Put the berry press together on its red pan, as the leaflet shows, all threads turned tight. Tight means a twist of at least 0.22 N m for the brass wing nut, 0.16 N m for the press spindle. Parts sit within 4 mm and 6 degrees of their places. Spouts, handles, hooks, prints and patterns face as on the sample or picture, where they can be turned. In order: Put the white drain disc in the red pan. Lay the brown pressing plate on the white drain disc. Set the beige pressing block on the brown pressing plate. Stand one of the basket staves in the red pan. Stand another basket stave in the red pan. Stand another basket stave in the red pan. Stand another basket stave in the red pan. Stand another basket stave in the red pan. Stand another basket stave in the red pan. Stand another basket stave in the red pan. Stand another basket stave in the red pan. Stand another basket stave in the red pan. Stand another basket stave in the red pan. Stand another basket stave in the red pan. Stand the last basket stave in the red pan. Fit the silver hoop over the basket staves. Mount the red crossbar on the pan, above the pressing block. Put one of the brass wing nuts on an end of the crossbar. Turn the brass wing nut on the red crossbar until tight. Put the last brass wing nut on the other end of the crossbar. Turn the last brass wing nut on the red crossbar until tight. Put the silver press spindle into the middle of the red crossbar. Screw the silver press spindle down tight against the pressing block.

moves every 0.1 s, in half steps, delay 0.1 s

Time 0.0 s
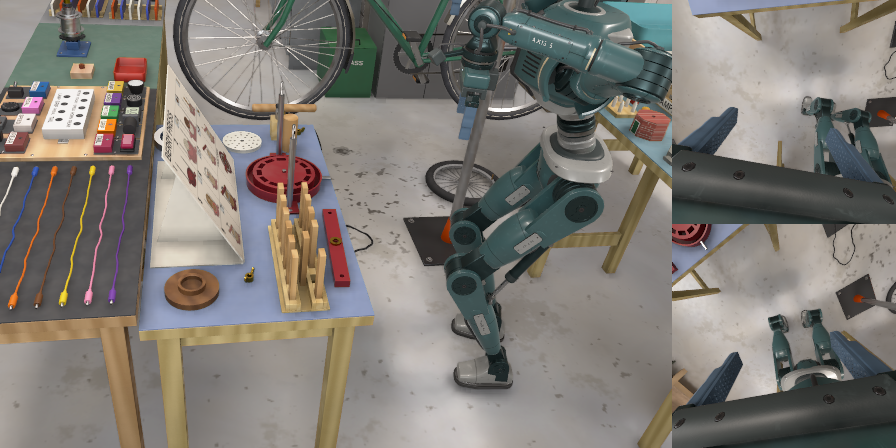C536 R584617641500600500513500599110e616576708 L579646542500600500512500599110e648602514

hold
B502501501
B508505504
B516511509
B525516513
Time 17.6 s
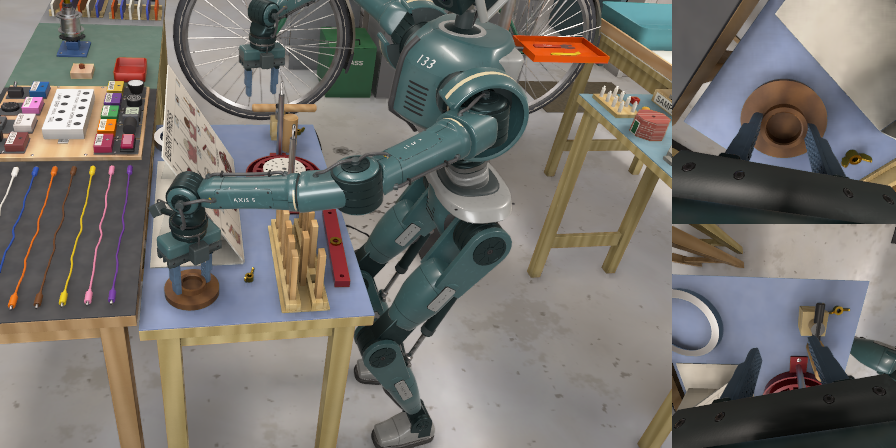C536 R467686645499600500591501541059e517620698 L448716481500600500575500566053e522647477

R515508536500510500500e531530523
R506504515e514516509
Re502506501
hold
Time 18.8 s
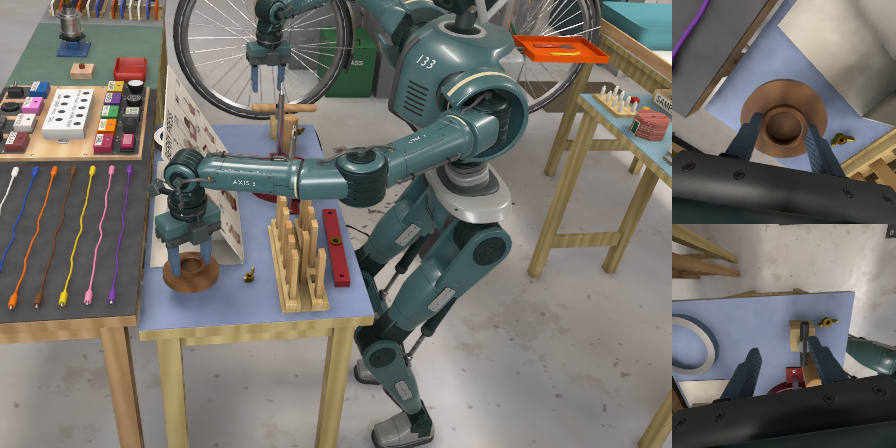C536 R470688651499600500594501535059e525625703 L448701480500600500575500566053e523642475

L500386500e501448498
L500384500e496448505
L500384500e494448511
L500386500e494446516
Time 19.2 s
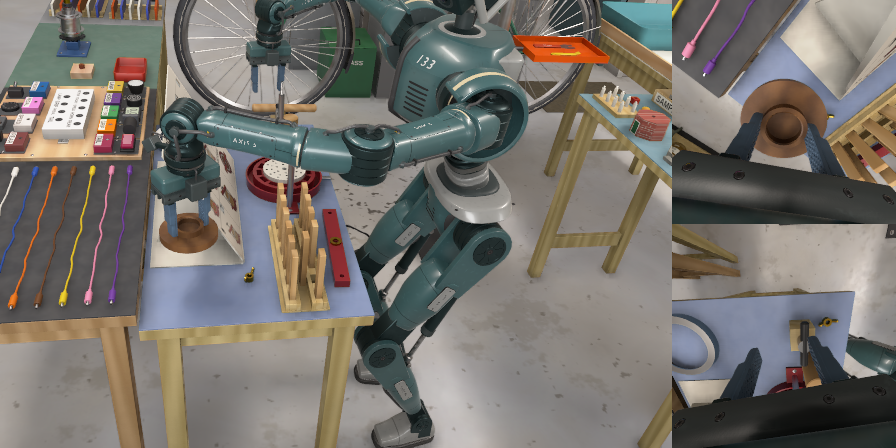C536 R470687651499600500594501535059e525626703 L448677481500600501575500566053e523630474

L499386504e491444524
L501386508e491444529
L505396528
L512412554
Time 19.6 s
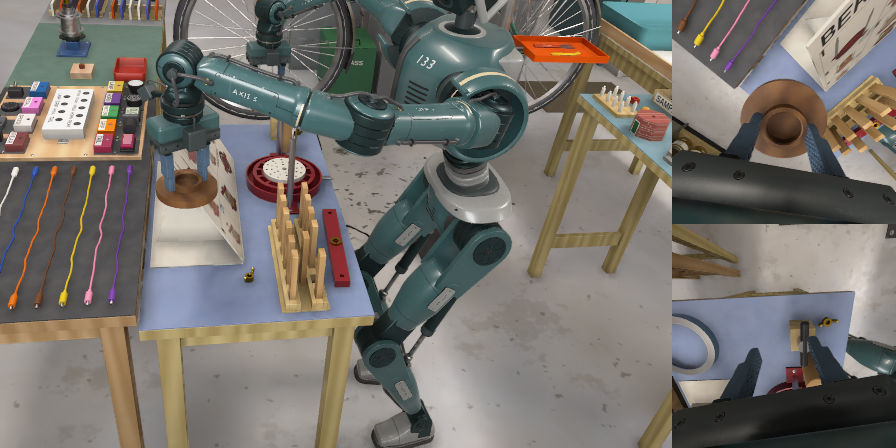C536 R470688651499600500594501535059e525625703 L449654482500600501575499566053e521619479

L517446579
L521486597
L523522604e496508499
L523542604e496516499
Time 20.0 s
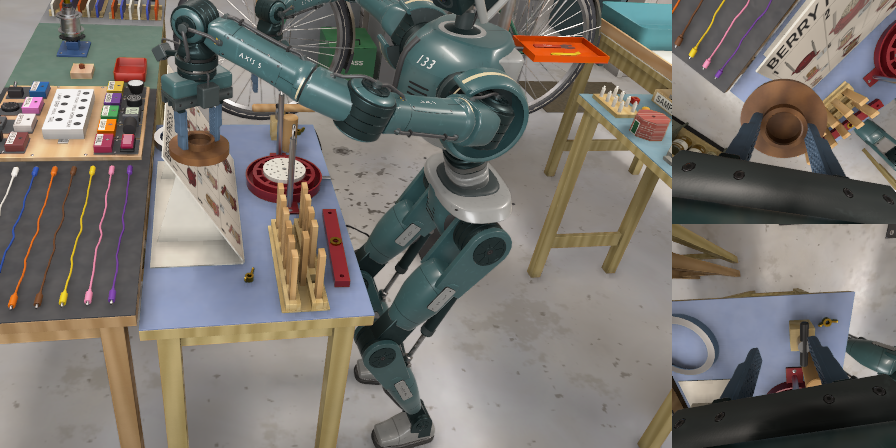C536 R470688651499600500594501535059e525626703 L452645499500600500576500566053e521614481

L522550602e491520505
L522554602e484526513
L521554600e485522518
L521550600
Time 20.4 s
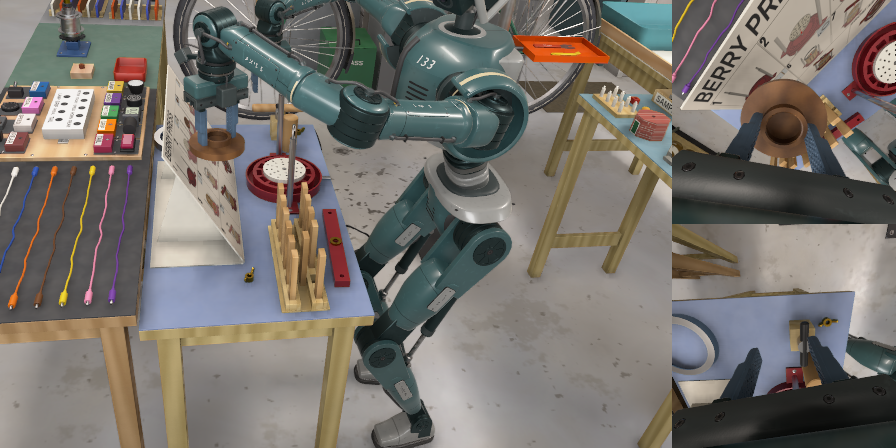C536 R470688651499600500594501535059e525626703 L456654518500600500575500566053e519618482

L522550602
L524550600
L526552597
L530552595
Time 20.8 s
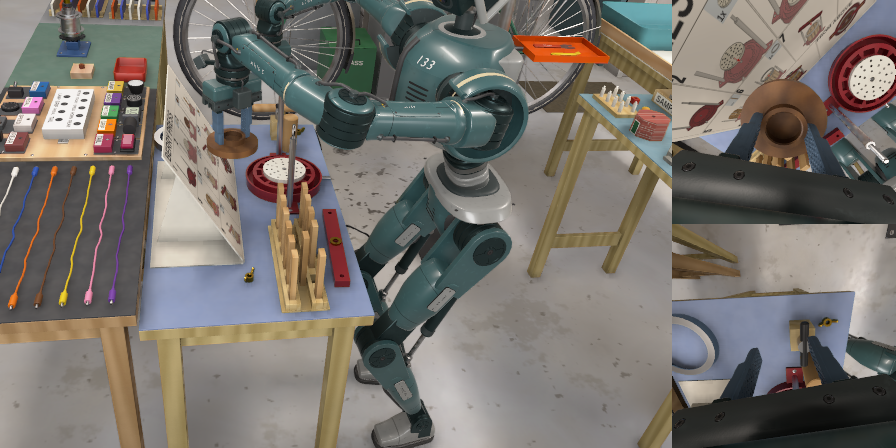C536 R470688651499600500594501535059e525626703 L461666542500600500575500566053e514622489

L534550593e480518543
L540550593e483516543
L546550592e484518544
L551550586e485520547
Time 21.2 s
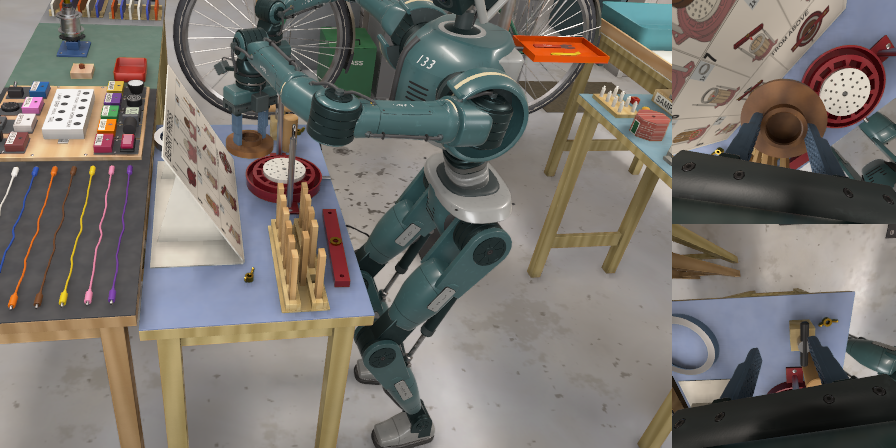C536 R470687651499600500594501535059e525626703 L467676559500600500575500566053e510627498

L555552581
L559556580
L556560570
L550568559
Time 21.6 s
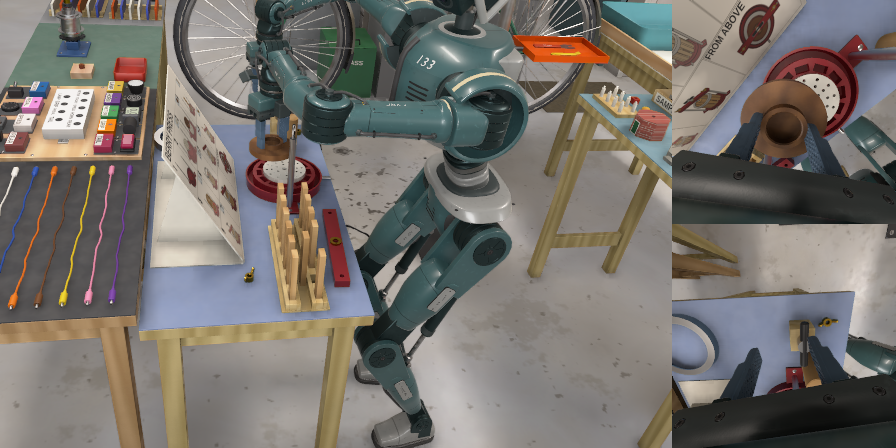C536 R470688651499600500594501535059e525626703 L480689579500600500575500566053e507632508

L534564541
L516550521
L506534508
L503520503
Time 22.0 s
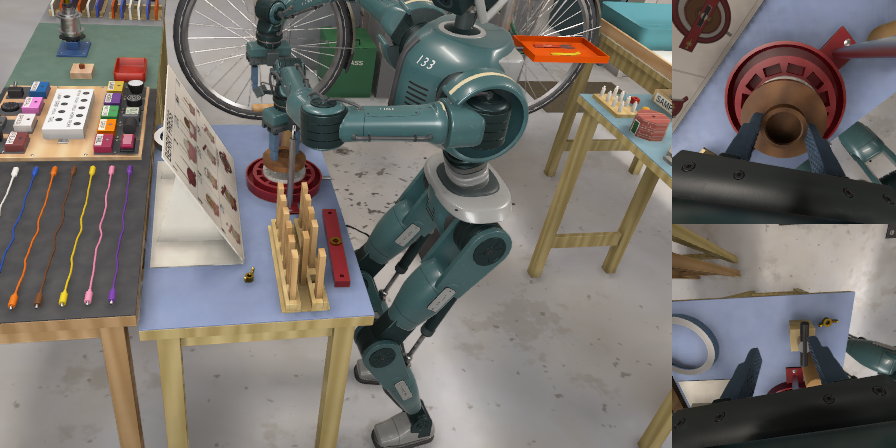C536 R470688651499600500594501535059e525626703 L486701586500600500575500566053e506639515

L502510501
hold
hold
hold
L498504499
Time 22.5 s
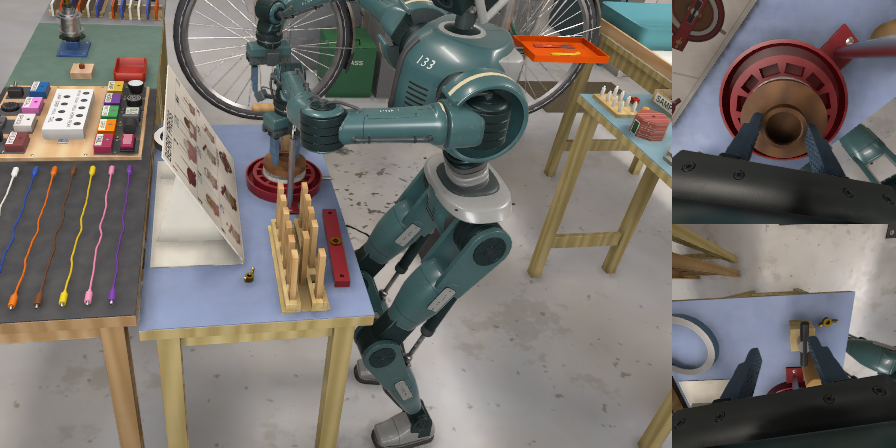C536 R470688651499600500594501535059e525626703 L486703587500600500575500566053e506641515

L498508499
L498512499
L500510500
L500506500
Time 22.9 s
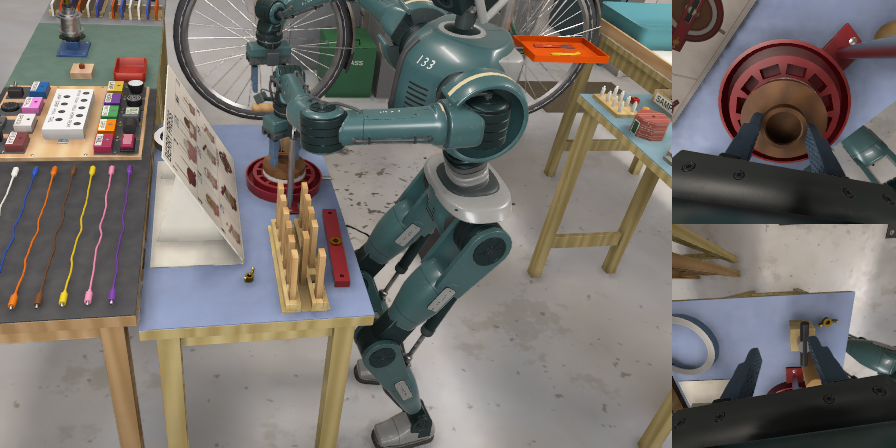C536 R470688651499600500594501535059e525626703 L486705586500600500575500566053e506641515

L502504501
hold
hold
L500500500
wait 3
L500500500500500500510
L500500500500500500509
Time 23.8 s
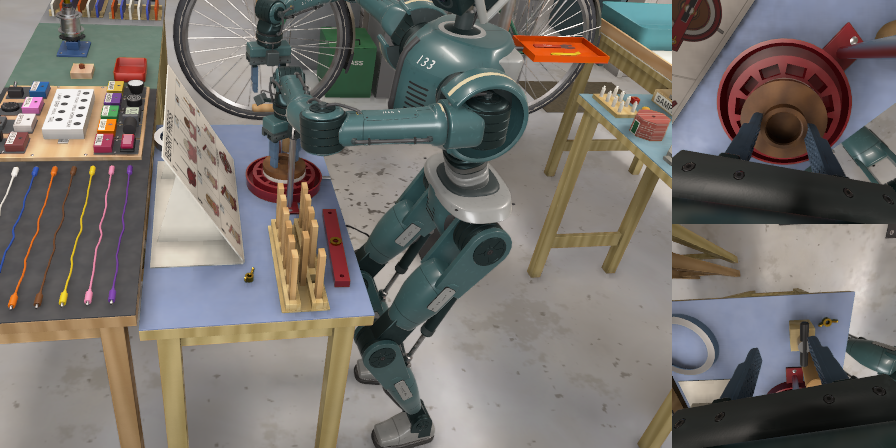C536 R470688651499600500594501535059e525626703 L486705587500600500575500566054e506642515

hold
hold
R505500494 L500492500
R517502480 L500474500
R532506461 L498450496500498500472
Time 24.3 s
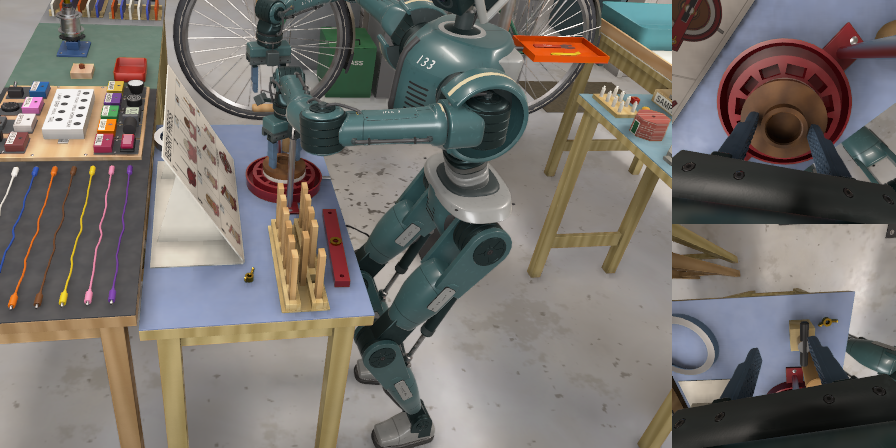C536 R470688651499600500594501535059e525626703 L486705587500600500575500566062e506642515

R546508445 L493430486500496500500
R554510435 L485420472500492500500
R555512434 L473424451500486500500
R551514438 L462440430500480500500
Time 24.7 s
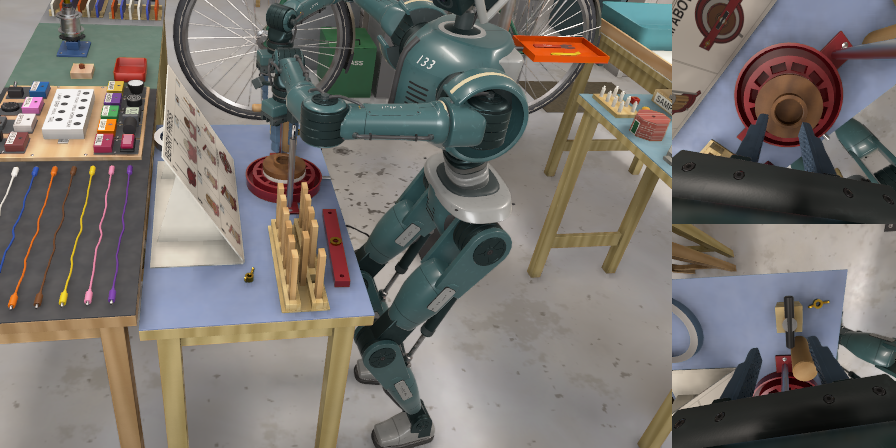C536 R479689641499600500594501535059e522625702 L484692584500600500573500568035e506635512

R538514454 L455468416500476500500e514478439
R524514471e482492485 L457486407500474500500
R511508486e491490492 L468496398500470500500
L485500396500468500500
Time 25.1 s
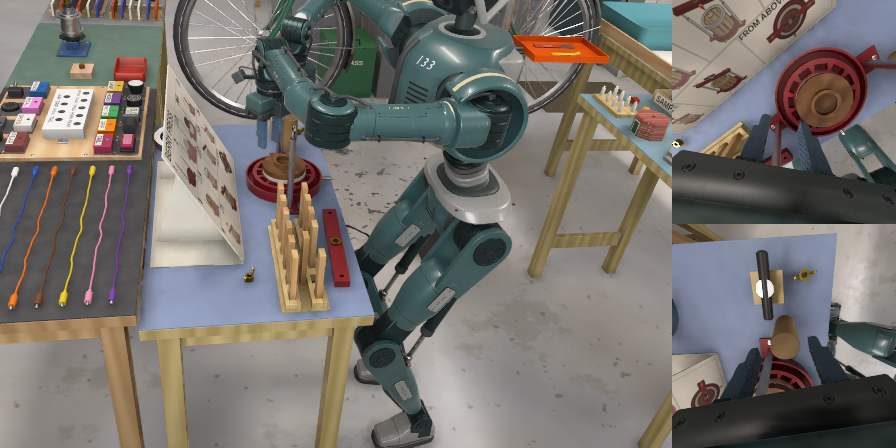C536 R488692631499600500594501535059e518624699 L476683567500600501561500579034e509631500

R500500500 L501502395498466499500
L516500396498466499500
L527500398500468500500
L538500401500468500500
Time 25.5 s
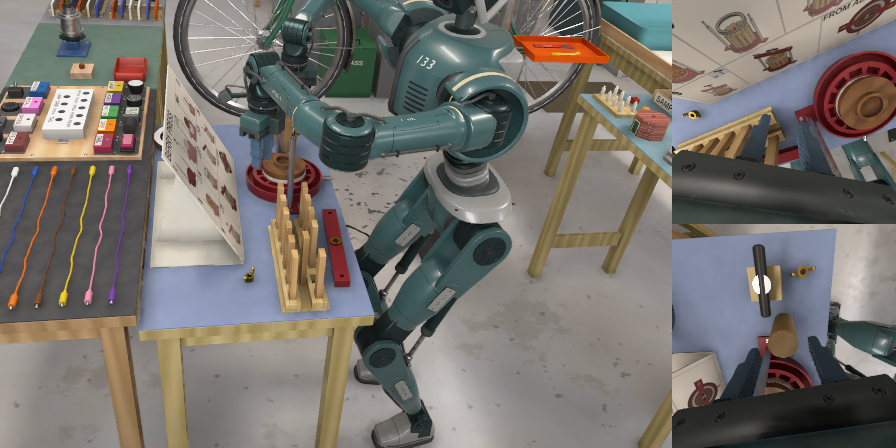C536 R488693630499600500594501535059e517623698 L476683545500600500540500592034e517631483

L545500405500468500500e567494423
Re500500500 L548500405498468499500
L548500405498468499500e576502430
Re497492497 L549500406500468500500e582506435
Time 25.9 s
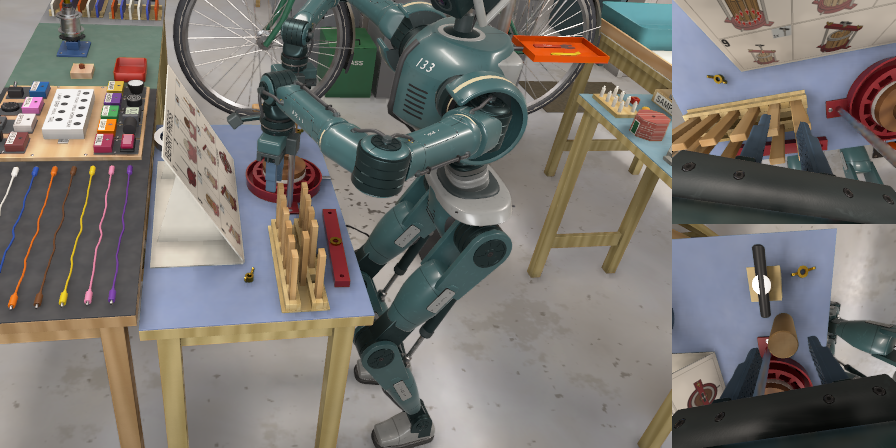C536 R488693630500600500594500535059e518624698 L485683524499600500518500598034e531631465

L551504404500468500500
L547502409500468497500
L543500416500472497500
L540506427498476499500
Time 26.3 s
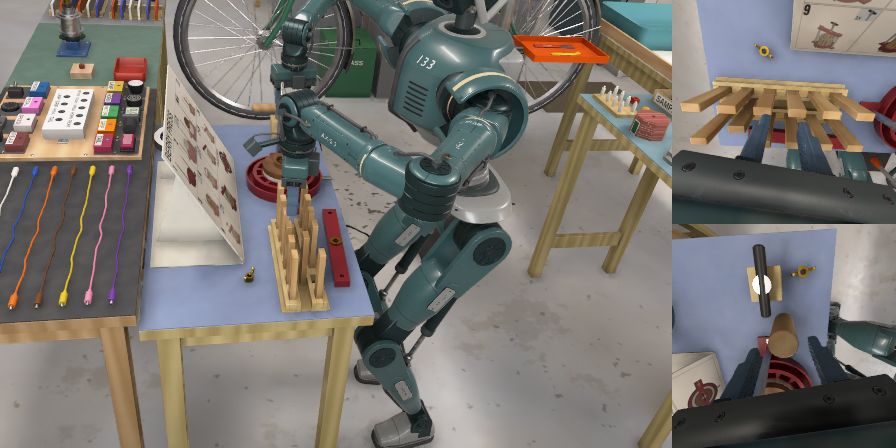C536 R488692630499600500594501535059e517623698 L495683505500600500495499600034e549632453

L529510443500480500500
L518510466500488500500
L508506484
hold
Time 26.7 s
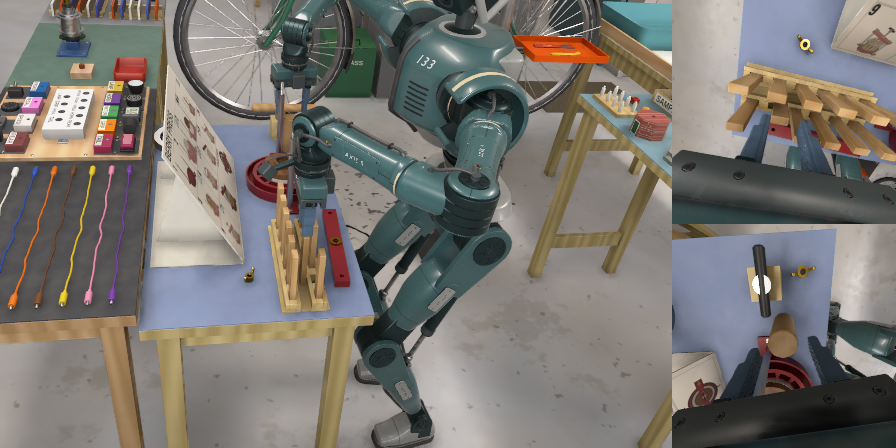C536 R488692630499600500594501535059e517623698 L502685493500600501480499598034e562633448

hold
R500522500500500500488
R500544500
R499548502501502498500
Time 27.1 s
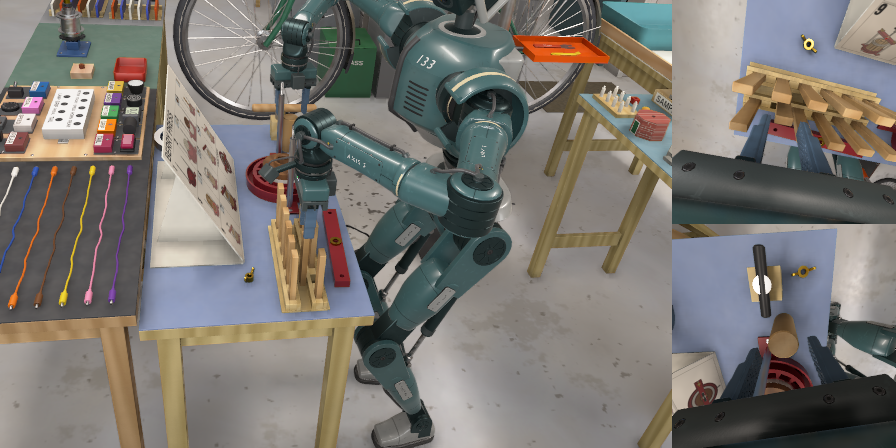C536 R488694630499600500594501535054e517623698 L502685492500600500480500598034e563633448

R499538502
R498522499
hold
hold
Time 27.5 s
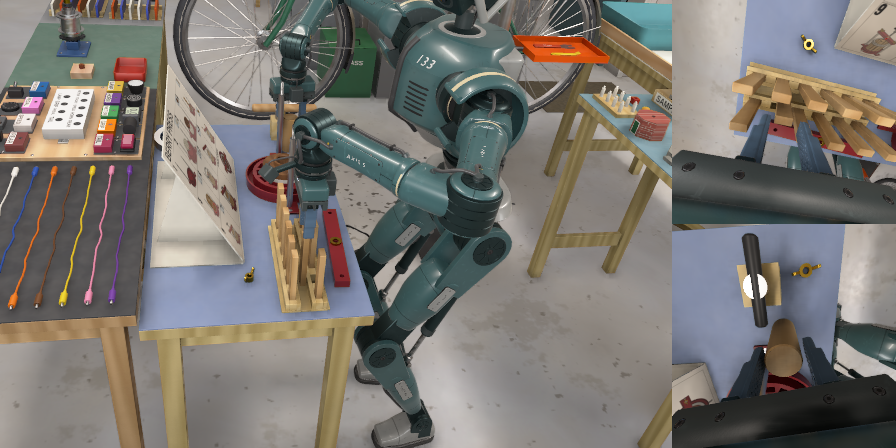C536 R488702630500600501594500534047e515626697 L502685492500600500480500598034e563633448

R500500500500500500460
R500500500500500500460
R500500500500500500460
R500500500500500500490
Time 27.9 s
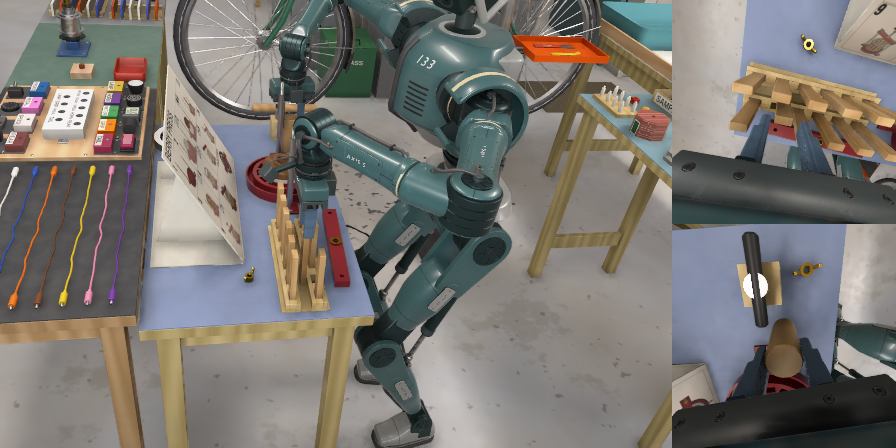C536 R488702630500600501594500534040e515626697 L502685492500600500480500598034e563633448

R500500500500500500490
R500500500500500500490
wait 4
R500476500
R503450500
R505424497
R515408491
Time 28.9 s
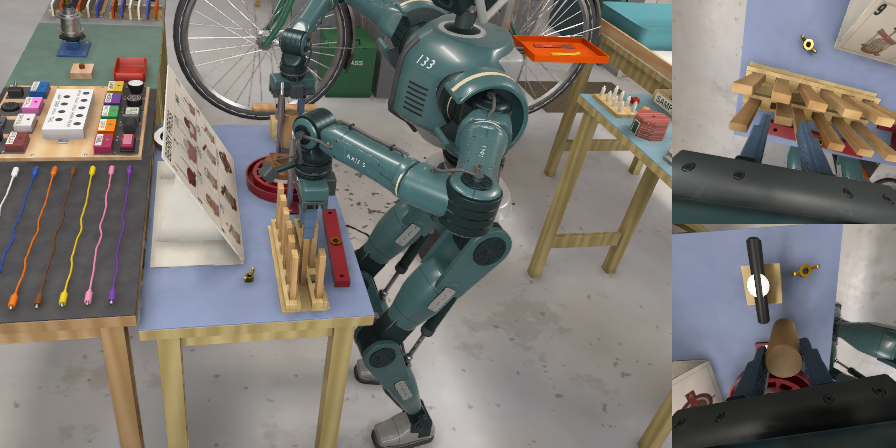C536 R488697630500600500594500534039e516625698 L502685492500600500480500598034e563633448

R531402481e510464500
R547412469e501460493
R564446451e482460478
R569478435e462460458
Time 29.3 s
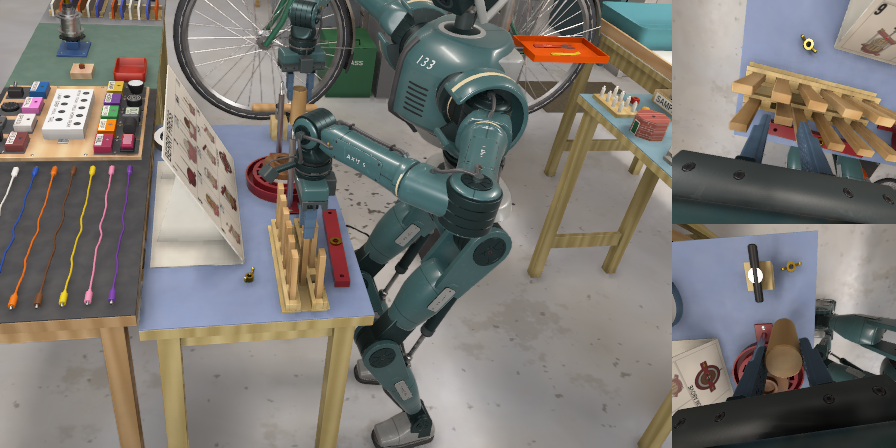C536 R494678626500600500594500534039e518618697 L502685492500600500480500598034e563633448

R542498415e436454429
R499506401e423458405
R463508397e425470396
R441510405e437484404
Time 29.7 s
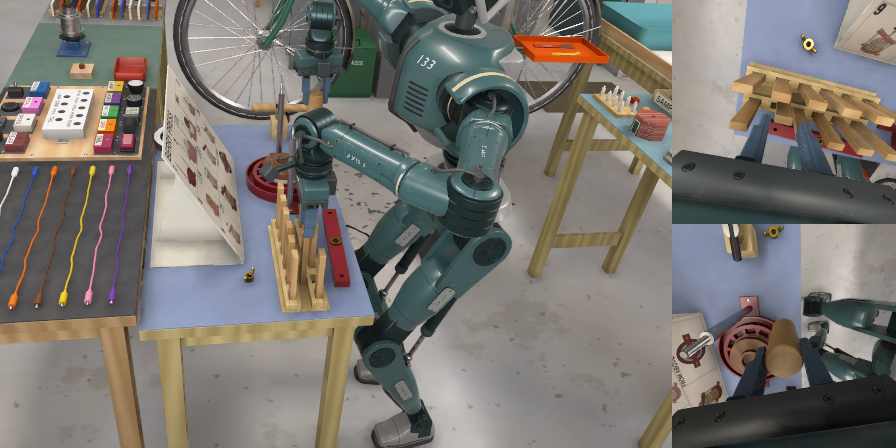C536 R502676610500600501594500534039e506609683 L502685492500600500480500598034e563633448

R434514414
R439520426
R457526446
R473526470
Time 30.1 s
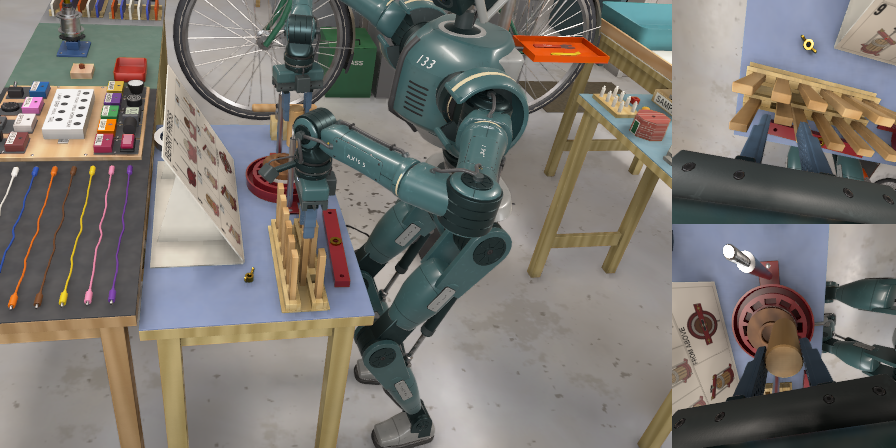C536 R492678593501600501594499534039e494607665 L502685492500600500480500598034e563633448

R487520487
R492512494
L500500500500498500500
hold
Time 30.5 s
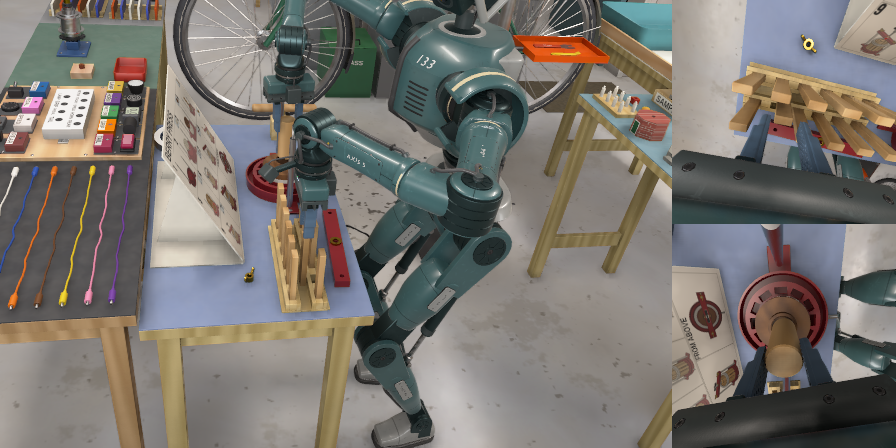C536 R487683587500600500594500534039e492610660 L502685492500600500480500598034e563633448

hold
R500506500
R500512500502498501500
R500516500
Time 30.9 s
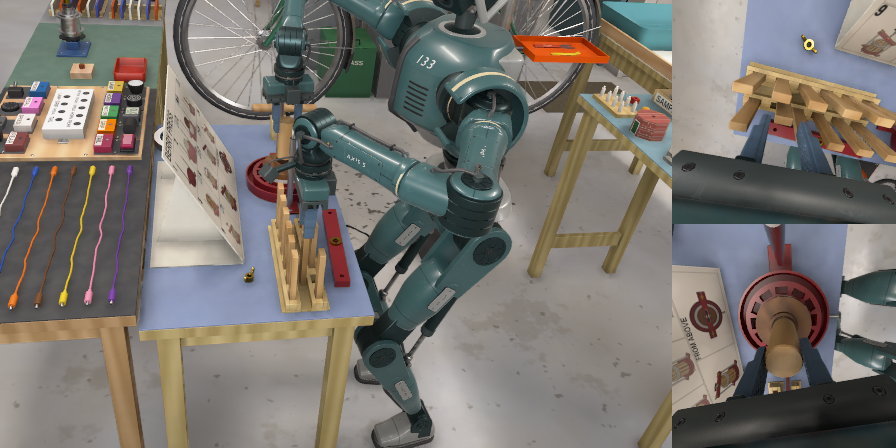C536 R487683587500600500594500534039e492610660 L502685492500600500479500598034e563633448

R498514499
R500514500
R500514500
R500512500
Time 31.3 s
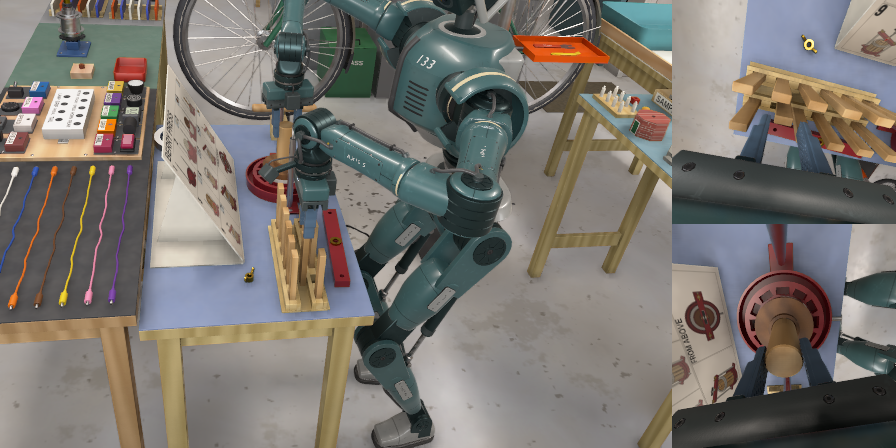C536 R487686587500600501594500535039e491611659 L502685492500600500479500598034e563633448

R500510500
hold
hold
R500504500500500500513
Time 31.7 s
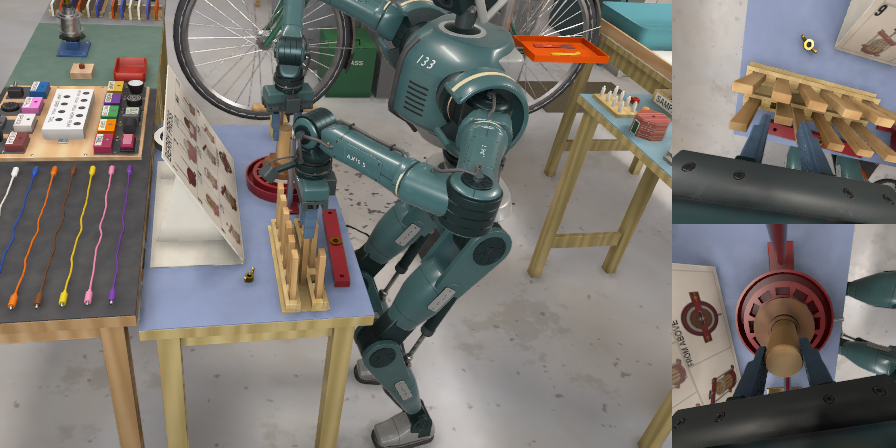C536 R487688587500600501594500535039e491612659 L502685492500600500479500598034e563633448

hold
hold
hold
R500496500 L500502500
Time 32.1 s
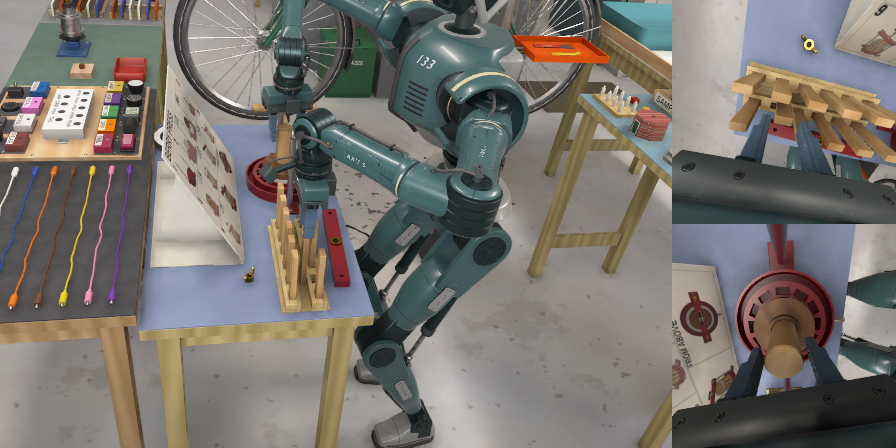C536 R487689587499600501594500535052e490612659 L502685492500600500479500598034e563633448

R500478500 L498520499
R500454500 L498536499
R500430500e516464508 L500540497
R495416503500500500476e521458512 L500532500500502500466
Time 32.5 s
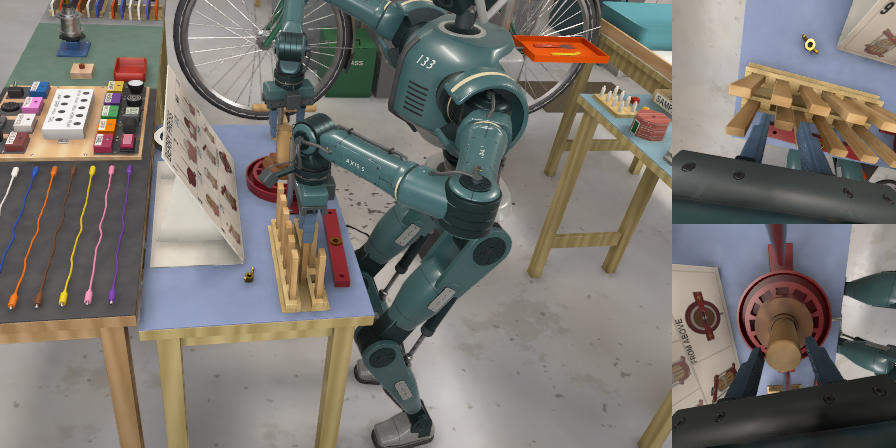C536 R487684587499600501594500535052e491610660 L502689492500600500479500598034e563634448

R475424521500498500500 L500520500
R454450540498496499500
R440494554498496499500
R433532559500494500500 L500500500
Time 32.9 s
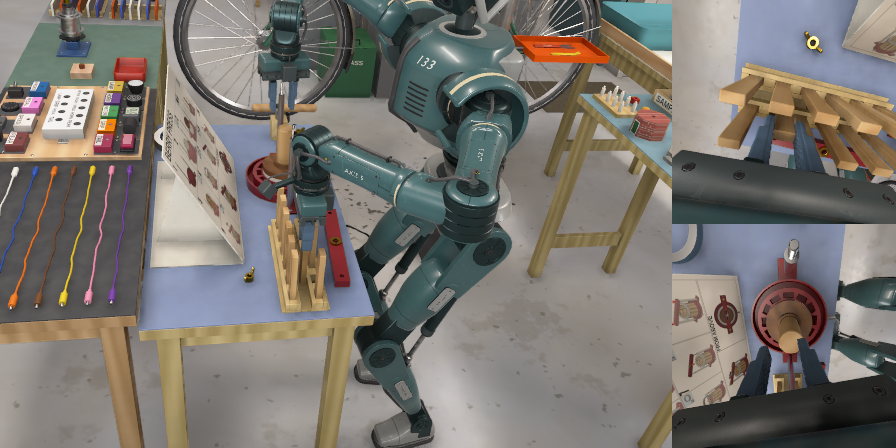C536 R482670591499600500593500537030e496605665 L502693492500600500480500598023e562636448

R431554562502494501500
R432556560500494500500
R432556560500494500500
R432558560500494500500e502528517
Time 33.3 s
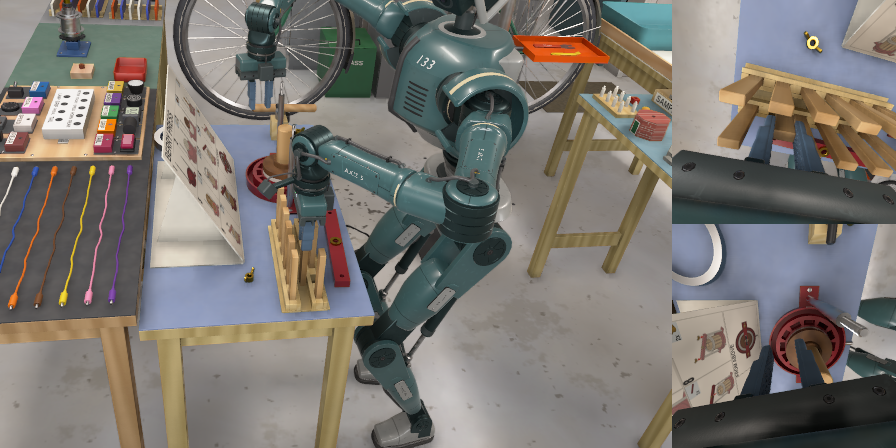C536 R468678604500600500591500540028e497613673 L502693492500600500480500598023e563636448

R433558559502494501500
R433556559500494503500
R433556559499494502500
R432558560500494500500
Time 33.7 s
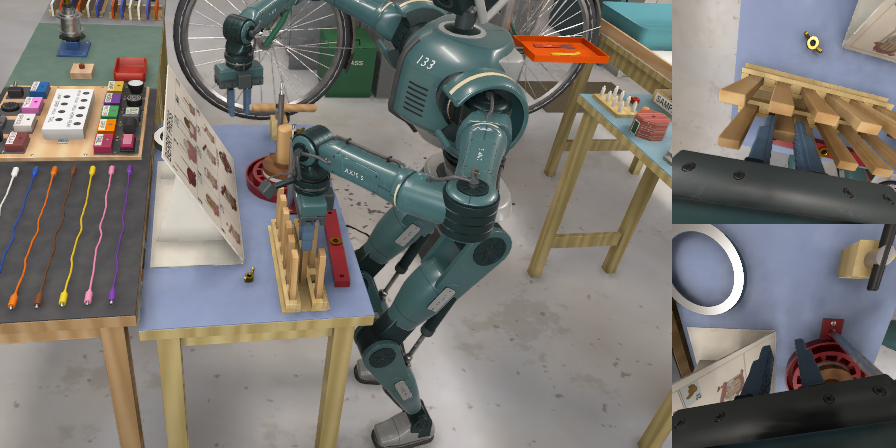C536 R453690616500600500590500545028e497619676 L502693492500600500480500598023e563636448

R432556558500494500500
R433554556502494501500
R437552554500496503500
R445550548499496502500
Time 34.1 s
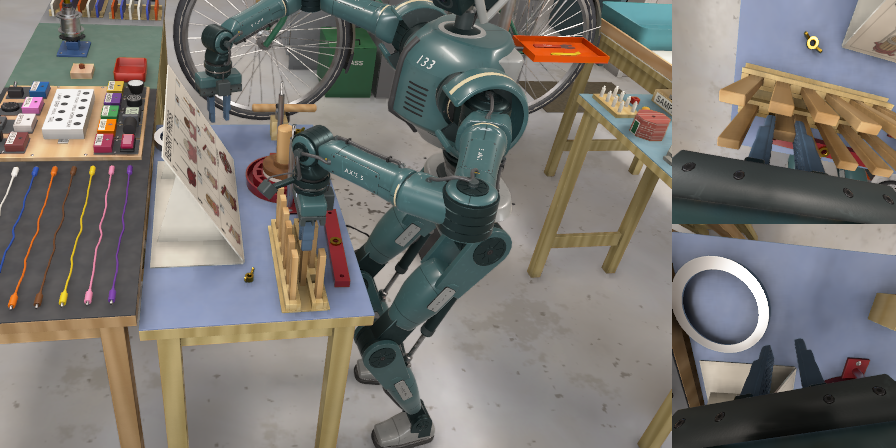C536 R439702628500600500588500548028e495627675 L502693492500600500480500598023e563636448

R459542537500496500500
R474534522
R487518510
R496506502
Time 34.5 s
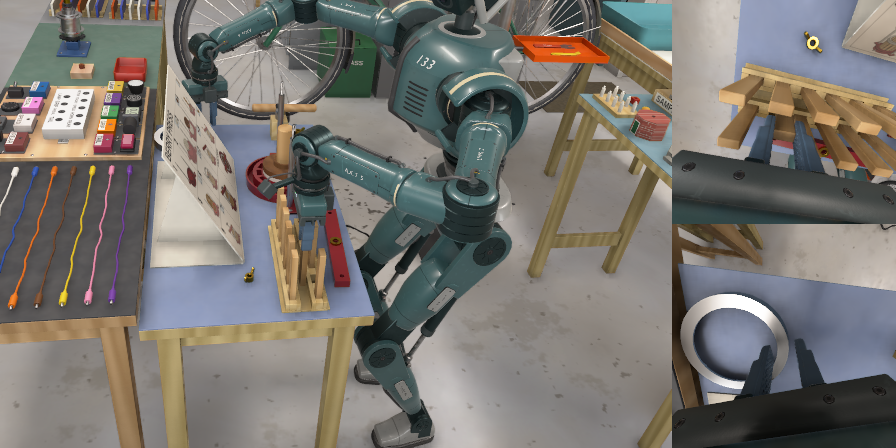C536 R430711637500600500586500551028e493633672 L502693492500600500480500598023e563636448

hold
hold
L500476500
L500450500
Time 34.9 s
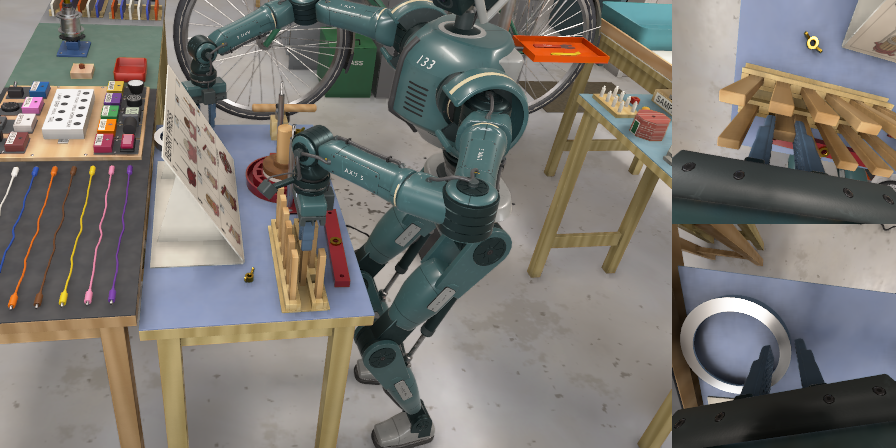C536 R429712637500600500586500551028e492633671 L502693492500600500480500598023e563636448

L500422500e497470503
L500404500
L497392503
L495392509498504499500
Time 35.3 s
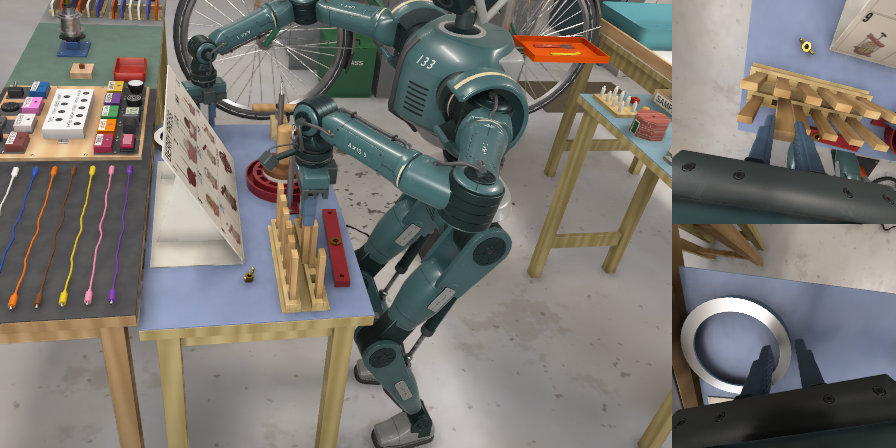C536 R429712637500600500586500550028e492633671 L502676492500600500480500598023e562631448

L486402527498516499500
L474422544500526500500
L466454557500534500500
L463484563500538500500e439478533
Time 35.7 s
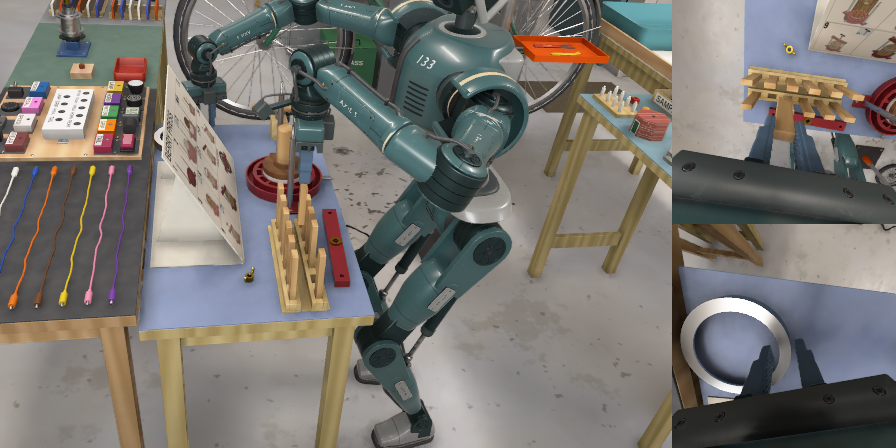C536 R429712637500600500586500550028e492633671 L498657498500600500493500600023e554624451

L462498565500540500500
L462500565500540500500
L462500565502540501500
L461502566502540501500
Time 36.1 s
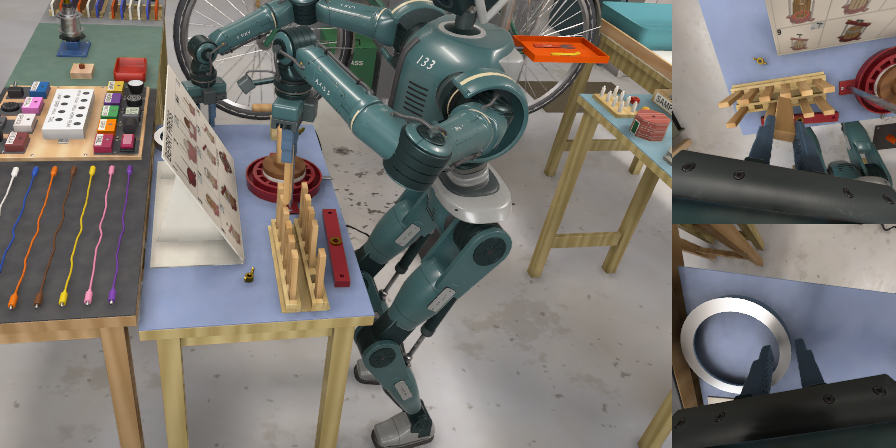C536 R429712637500600500586500550028e492633671 L490656512501600500522500598023e541621459

L462502565500538500500
L462500565500538500500
L462500565500540500500
L462500565502540501500
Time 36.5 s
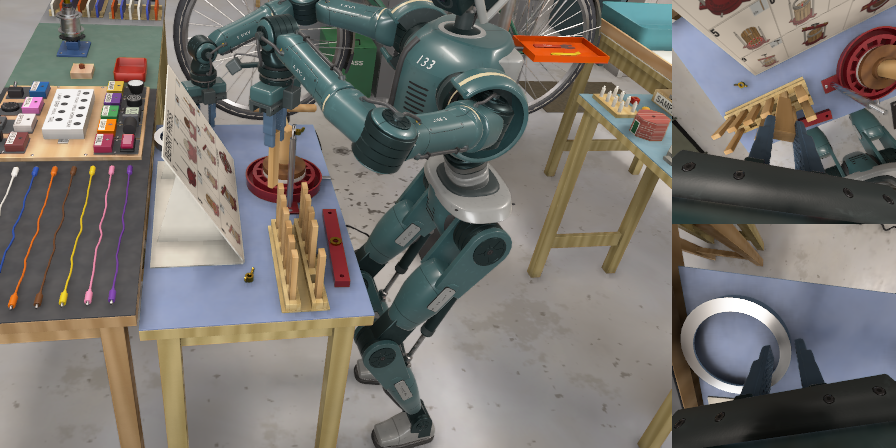C536 R429712637500600500586500550028e492633671 L482656526501600500549500587023e529620469

L462500565502538501500
L466500566500538500500e461492556
L478500567500540500500e467488556
L494500570500540503500
